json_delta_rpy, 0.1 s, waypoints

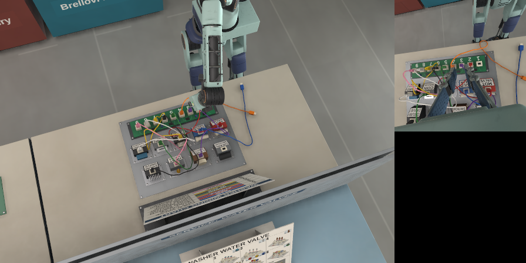R 405 -275 186, -41 -7 -91, -13 99 -2, 24. Base. Camera 1027 -538 1550, -34 15 -93, 34 94 3

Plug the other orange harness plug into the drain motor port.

{"arm": {"position": {"x": -26.8, "y": 73.3, "z": 20.0}, "rotation": {"roll": 2.9, "pitch": -16.5, "yaw": 11.8}}, "base": {"forward": 0.3, "left": 0.0, "turn_left": 0.0}}
